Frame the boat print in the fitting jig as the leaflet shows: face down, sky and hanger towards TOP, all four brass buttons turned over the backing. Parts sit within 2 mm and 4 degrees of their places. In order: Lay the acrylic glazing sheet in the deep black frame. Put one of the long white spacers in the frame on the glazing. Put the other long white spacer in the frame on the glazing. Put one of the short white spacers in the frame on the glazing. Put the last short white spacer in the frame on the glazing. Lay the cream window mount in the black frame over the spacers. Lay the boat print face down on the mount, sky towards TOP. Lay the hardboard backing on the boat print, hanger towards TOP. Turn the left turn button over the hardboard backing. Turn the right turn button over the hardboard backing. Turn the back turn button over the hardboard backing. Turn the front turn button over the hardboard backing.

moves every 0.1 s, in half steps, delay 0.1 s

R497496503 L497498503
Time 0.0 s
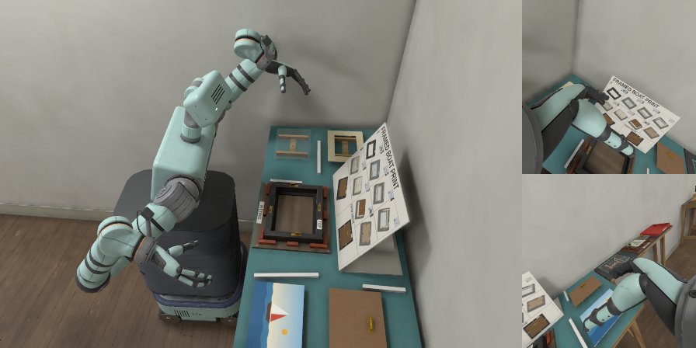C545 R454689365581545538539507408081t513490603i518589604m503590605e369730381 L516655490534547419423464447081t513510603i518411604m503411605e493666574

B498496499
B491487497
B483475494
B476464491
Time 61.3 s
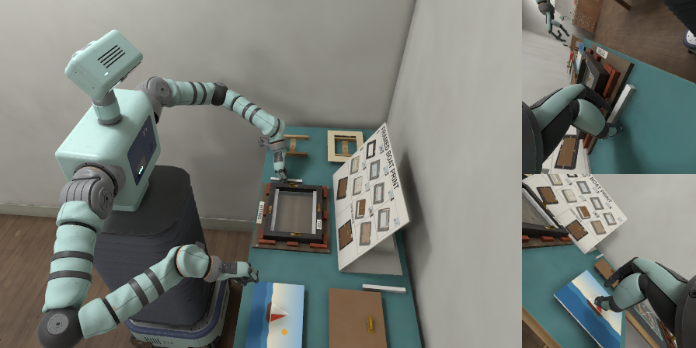C545 R479732375534594500594466501012t513522605i513557605m506536562e384691328 L510757497539592494514500599012t512478605i513443606m506464562e444704569

hold
Lt500494500i500506500
hold
Li500506500
Lt500495500i500506500
Lt500495500i501506500
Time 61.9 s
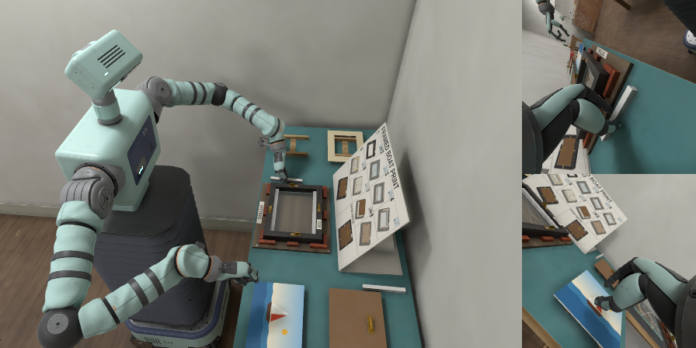C545 R479732375534594500594466501012t513522605i513557605m506536562e384691328 L510757497539592494514500599005t512473605i513448606m506464562e444705569

Lt500497500i500504500
Lt501495498i501506498
Lt501490496i502511495m500500498
Lt502486495i503515494m500500497
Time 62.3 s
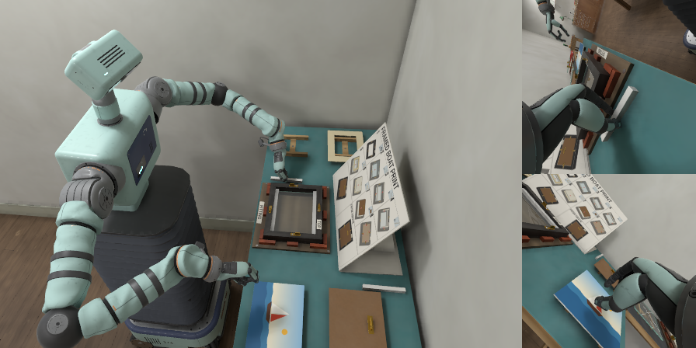C545 R479732375534594500594466501012t513522605i513557605m506536562e384691328 L510757497539592494514500599002t512472605i513450606m506464562e444705569

Li502513495
L497492500t501485495i502513495m500500497
L497484500m500500497
L502472493500498500500
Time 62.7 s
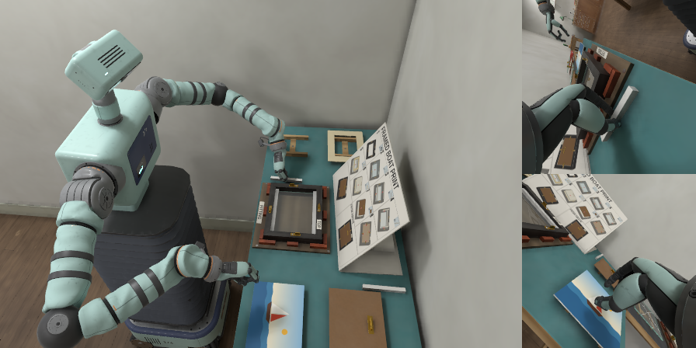C545 R479732375534594500594466501012t513522605i513557605m506536562e384691328 L510756497539592494514500599001t513471604i513452605m506463559e444704569

L505456479500492500500
L508448465500486500500t502486495m500500497
L508446453500482500500
L509452444500480500500
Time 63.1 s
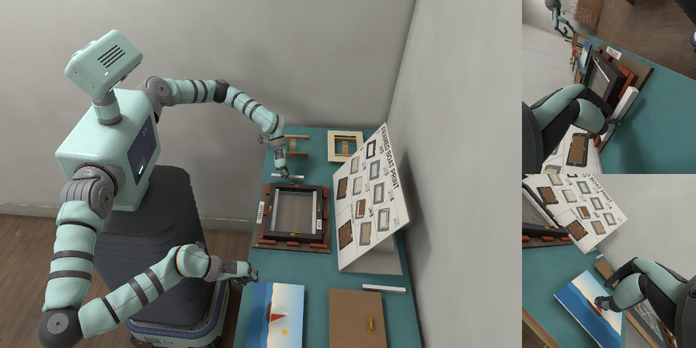C545 R479732375534594500594466501012t513522605i513557605m506536562e384691328 L511748493539592497509500600001t512471604i513452605m506463556e447701568

L512464438500476500500
L514478431500474500500m500499498
L515492427499474499500
L512502435499476499500
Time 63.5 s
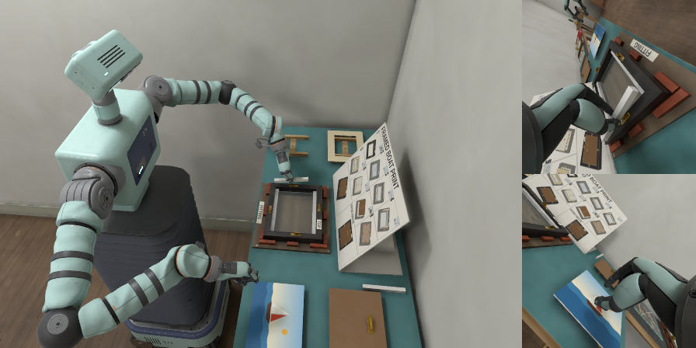C545 R479732375534594500594466501012t513522605i513557605m506536562e384691328 L514741479538592504491500600001t512471604i513452605m506463554e455699560

L508504456500482500500
L503506475500490500500
L500502486499494499500
L499500496
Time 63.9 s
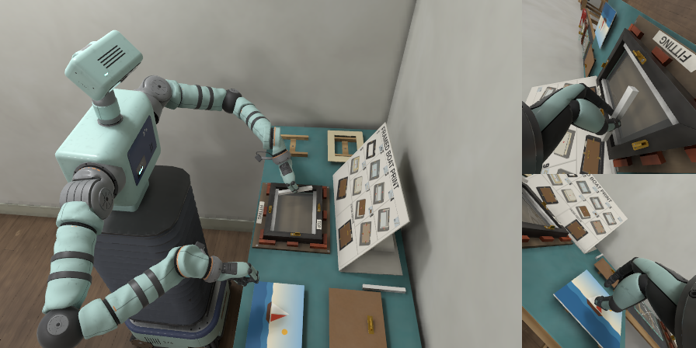C545 R479732374534594500594466501012t513522605i513557605m506536562e384691328 L516743468537592509477500597001t512471604i513452605m506462553e459702550

hold
L499498501
hold
hold
L499504501500498500500
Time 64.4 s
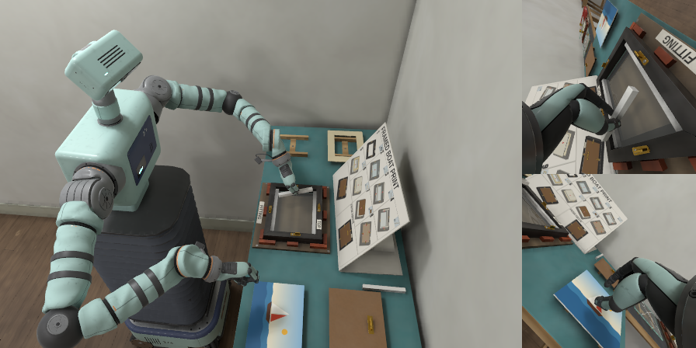C545 R479732374534594500594466501012t513522605i513557605m506536562e384691328 L517743468538592509476500597001t512471604i513452605m506462553e459703549

L499512501500496500500
L499520501500496500500
L499526501501496499500
L499524501501500499500
